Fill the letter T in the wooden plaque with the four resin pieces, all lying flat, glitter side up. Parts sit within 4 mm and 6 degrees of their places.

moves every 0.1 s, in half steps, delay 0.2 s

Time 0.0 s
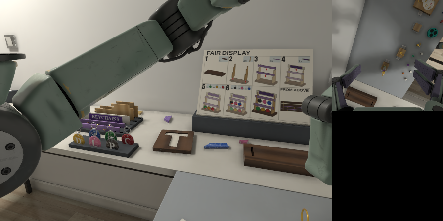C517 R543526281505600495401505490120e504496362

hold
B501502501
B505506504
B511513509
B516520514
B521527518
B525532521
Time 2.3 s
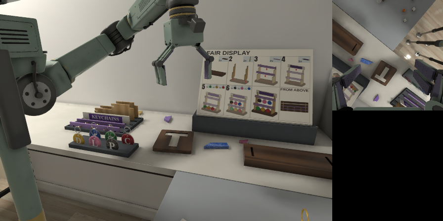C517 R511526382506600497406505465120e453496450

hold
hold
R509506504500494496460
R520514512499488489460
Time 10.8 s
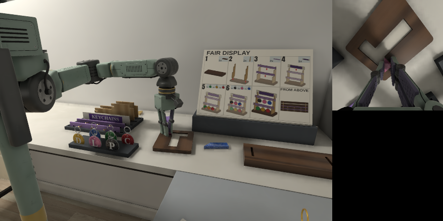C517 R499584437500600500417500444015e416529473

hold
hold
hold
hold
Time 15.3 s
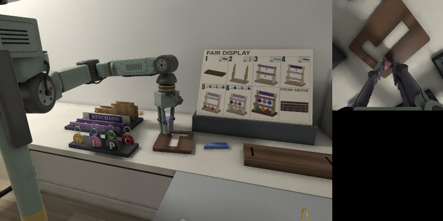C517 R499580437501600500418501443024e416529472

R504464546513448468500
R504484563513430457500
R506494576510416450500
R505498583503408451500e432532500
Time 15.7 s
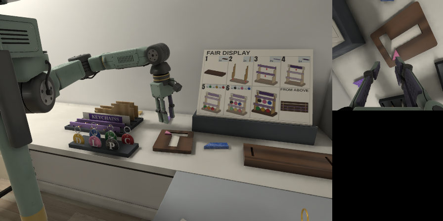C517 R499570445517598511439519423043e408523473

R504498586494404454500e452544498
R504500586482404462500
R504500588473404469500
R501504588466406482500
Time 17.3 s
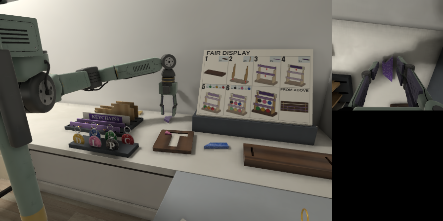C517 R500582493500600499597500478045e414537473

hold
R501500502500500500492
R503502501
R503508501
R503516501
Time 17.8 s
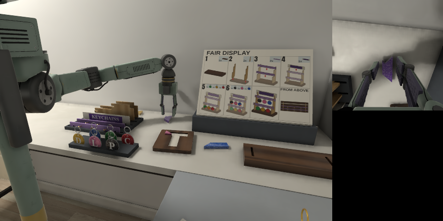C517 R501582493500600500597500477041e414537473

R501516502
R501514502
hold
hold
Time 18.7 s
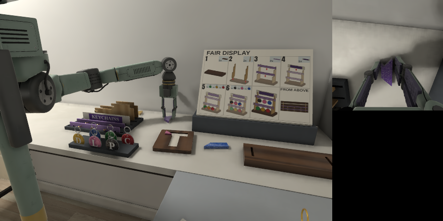C517 R501586493500600500597500477037e414538473

hold
hold
hold
R501488493498508501500
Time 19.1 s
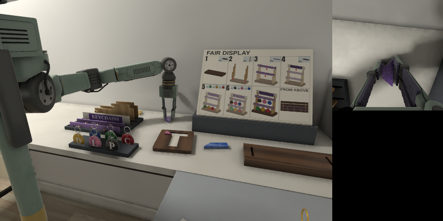C517 R501586493500600500597500477028e414538473

R502474483498518501500
R506454468500534500500e501462502
R508444451500550500500e503450501
R511454435498568501500e506456499
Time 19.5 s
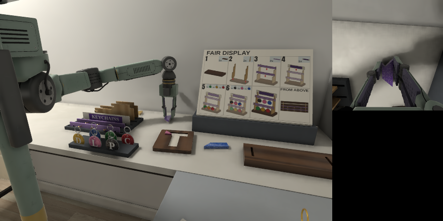C517 R501584492500600500596500472028e414537473

R513474421496586500500e504462498
R513492409496598500500e508478498
R515496404495602498500
R516500401495606498500
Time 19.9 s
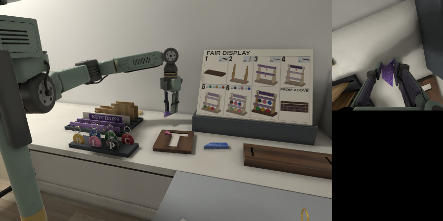C517 R503575479500600499573500432028e414528473

R517502403496606497500
R517500403496606497500
R515500404496604497500
R513500409496598497500e535492493
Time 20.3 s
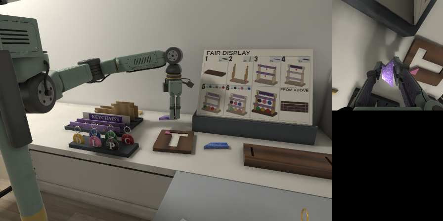C517 R506575462499600497517497401028e418528472

R513502412495594496500e532484492
R511502426495578496500e529490494
R509504443496560497500
R507512462497540499500
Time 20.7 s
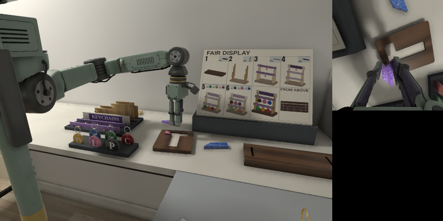C517 R509575440499600496441496419028e425526471

R504518478497524499500
R502518490497512499500
R499512498
R501506502
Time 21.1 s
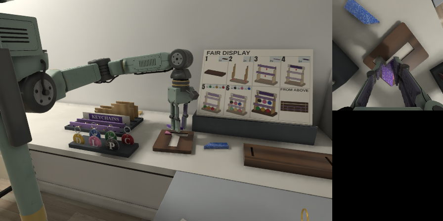C517 R511577431499600494418496443028e429528470

R501502502
hold
hold
hold
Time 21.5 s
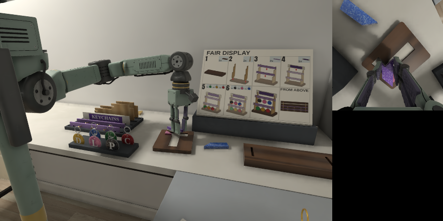C517 R511579431499600494417495444028e429529470

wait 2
R500502500
R497504499
R497506499
R500508500
R500510500
R499510498
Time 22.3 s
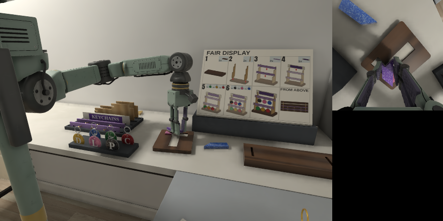C517 R511579431499600494417495444028e429529470

R497506499
R498506501
R497508504
R499508503504500500500
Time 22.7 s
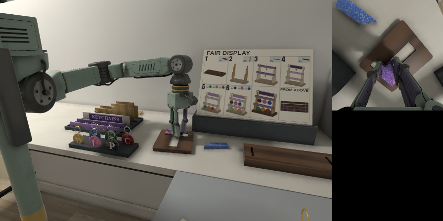C517 R510581431499600494417495444028e428530470

R498508501508500498500
R499506498508500498500
R499506498508500498500
R502504499
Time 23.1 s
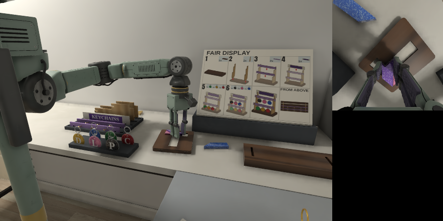C517 R510583431499600496417497444028e428530470

hold
hold
hold
R500502500500500500510
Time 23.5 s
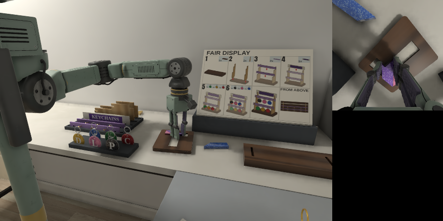C517 R510583431500600500417500444028e429529470

R500502500500500500507
hold
hold
hold
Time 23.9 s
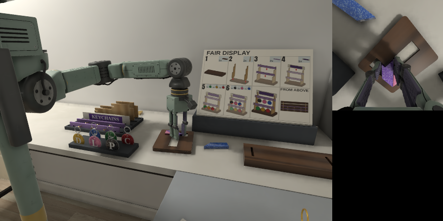C517 R510584431500600500417500444035e429530470

hold
R502490499
R504476498501498497510
R512460496504490491500
R522452491507482483500
R537462485507472471500
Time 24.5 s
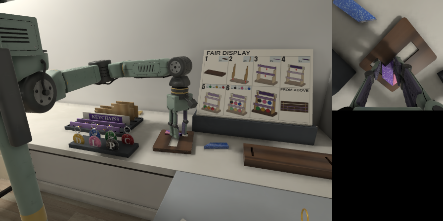C517 R510582431500600500417500444035e429528470

R551476477508462460500
R565490473504454452500e508512498
R577496466496448450500
R581498464487444457500
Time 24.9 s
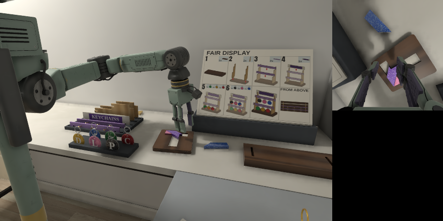C517 R516574429515599506428515432045e429525470

R580500463478444471500
R574502465473448492500
R563506469473454512500
R548512475476462531500
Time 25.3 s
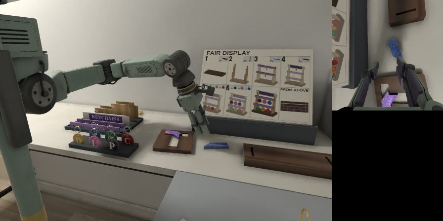C517 R533573421542590513470527408045e436529468

R533522481479472542500
R519532488484484542500
R508538494488492538500
R501532497493496526500
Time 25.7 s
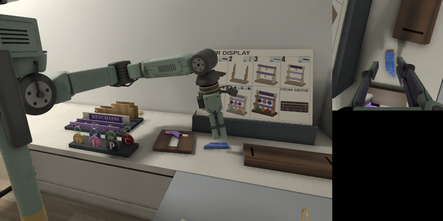C517 R544576416522597506495507400045e454530459

R499520498498500517500
R497508499499500507500
R500502500499500503500
hold
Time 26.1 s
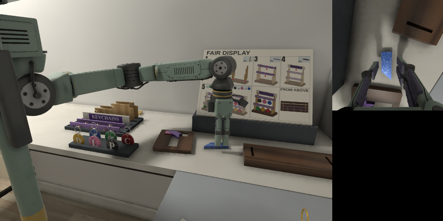C517 R545582415502600500498500400045e463531452

R500500500
hold
hold
hold
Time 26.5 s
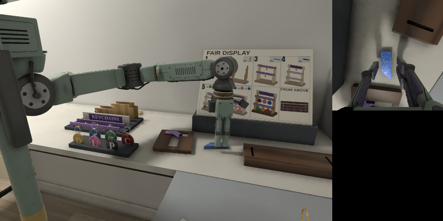C517 R545582415500600500498500400045e463531452

R501502502500500500492
R499504503
R499510503
R499516503
R501516502
R500512500
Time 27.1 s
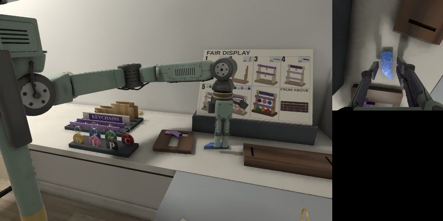C517 R545583415500600500498500400045e463532452

hold
hold
R500500500
hold
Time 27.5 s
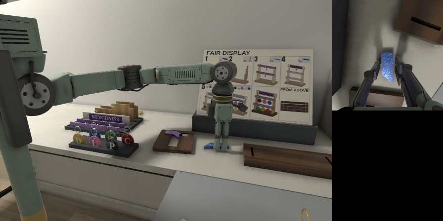C517 R545586415500600500498500400037e463533452

hold
hold
R500502500500500500485
hold
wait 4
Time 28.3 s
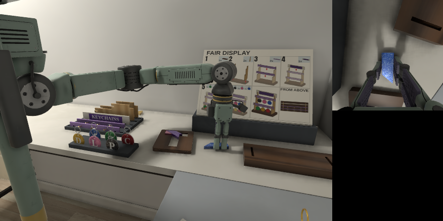C517 R545586415500600500498500400029e463533453

R500500500500500500493
R500500500500500500504
hold
hold
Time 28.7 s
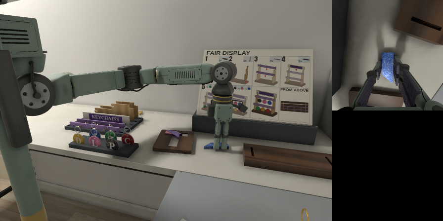C517 R545586415500600500498500400028e463533453

R494490501500508500500
R488478502500516500500
R474462502500532500500
R461456503501548502500e478486518
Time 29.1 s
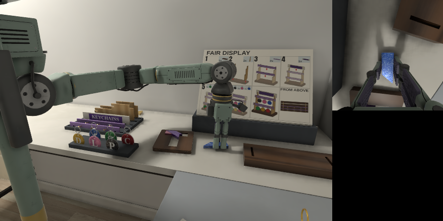C517 R544586415500600500496500400028e463533453

R445464507500568504500e467492524
R434482508500580504500e457480530
R423494509498594505500e445470533
R419498509498600505500e443482532
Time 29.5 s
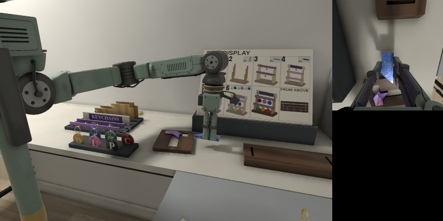C517 R535577416499600501457500410028e458530456

R416500508497604506500
R420500506497600506500e439484530
R429500506496590505500e444476523
R437500506496578505500
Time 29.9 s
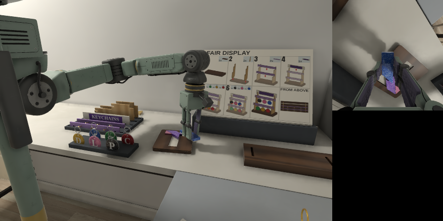C517 R518577418497600501409498460028e445527463

R451502505497560504500
R464502505497546504500
R480506501499526503500
R491510500499512503500
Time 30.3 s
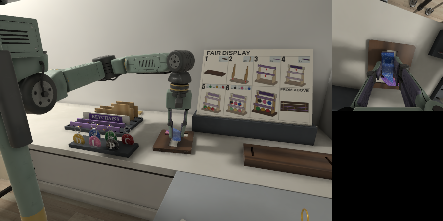C517 R506577419495600501401495509028e435525468

R498510501
R500506500
R500502500500500500500
hold
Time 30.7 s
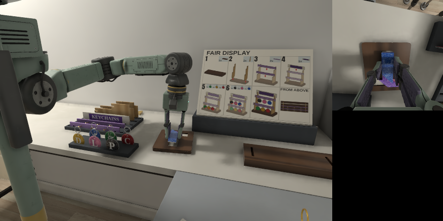C517 R505579419494600501402494518028e433526468

R500500500
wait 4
R500502500
R500504500500502500500
R498508501
R498510501
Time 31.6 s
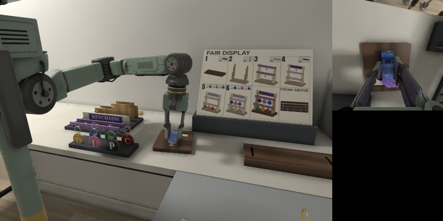C517 R505579419494600501402494518028e433526468

R500512500
R501508502
R502506504
R504506503
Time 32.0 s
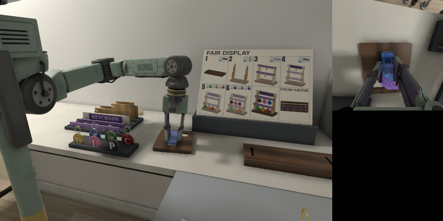C517 R504581419494600501402494519028e433527469

R504508500
R502506499500500496500
R500504500499500494500
R497504499498500492500
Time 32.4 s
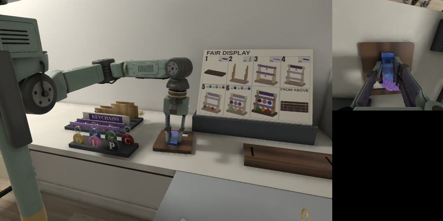C517 R505583420494600501402494519028e433528469

R497504499498500492500
R498504501499500494500
hold
hold
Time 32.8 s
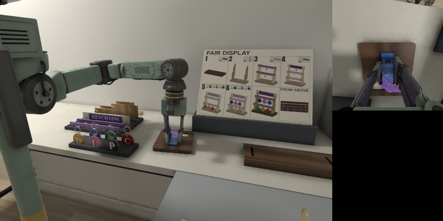C517 R505583420499600500402499519028e430529470

R500500500500500500510
R500500500500500500507
hold
hold
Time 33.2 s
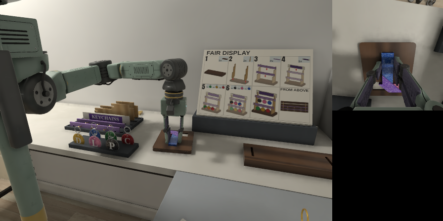C517 R505584420500600500402500519032e430529470

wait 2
R499488503
R499474507501498497510
R500452522504496491500
R501440540509494482500
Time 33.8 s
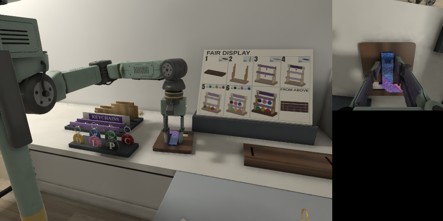C517 R505583420500600500402500519035e430529470

R501444567514490470500
R499464589519484463500e406498515
R492482610522480461500e394514513
R486492625523478463500e388524507
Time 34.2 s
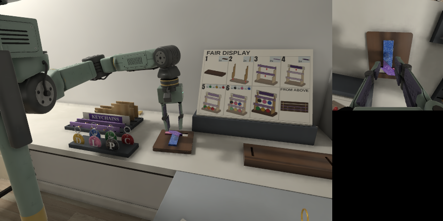C517 R505573426509599504402509516036e421524471

R479498631521476471500
R471502633518474479500
R462500626512474489500
R454500624507474496500
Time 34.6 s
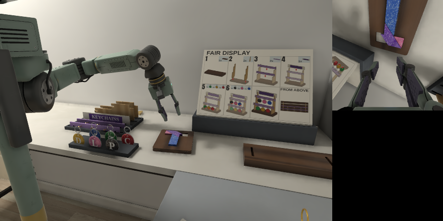C517 R502570452534591524406535503045e399528473

R445500619504474498500
R440500618502474499500
R431500613501474502500e442508485
R425500607497476504500e454506486
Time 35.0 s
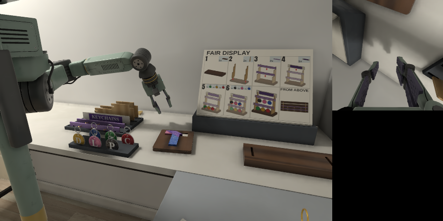C517 R495570475534587535409539491045e384529471

R418502602489476510500e467500488
R415506597479476516500
R423520577466480520500
R433532562458484522500
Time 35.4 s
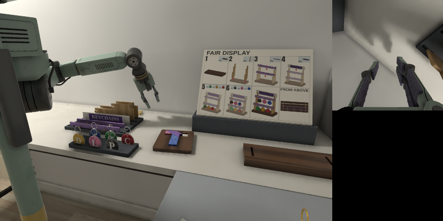C517 R478570501524589538411536471045e374530468

R448546543457488521500
R465550528462492518500
R480540513473494514500
R493526504484498508500
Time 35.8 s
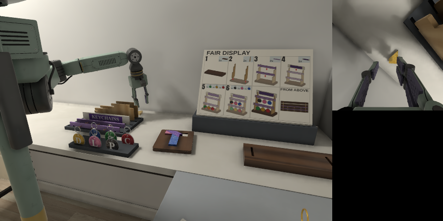C517 R465575513509598518412516455045e378529469

R500510500493500504500
R500504500
hold
hold
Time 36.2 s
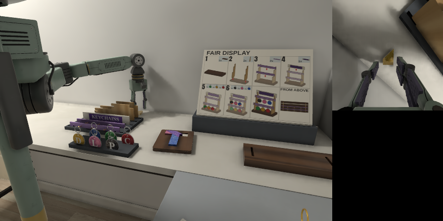C517 R461582516501600500413500451045e383531470

hold
R498500501500500500492
R498502501
R497510499
R497518499
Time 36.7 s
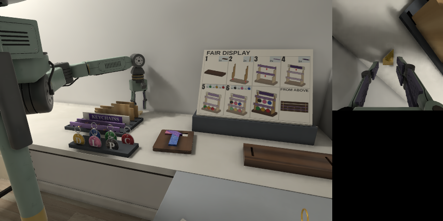C517 R461582516500600500413500451045e383531470

R498518501
R500514500
hold
hold
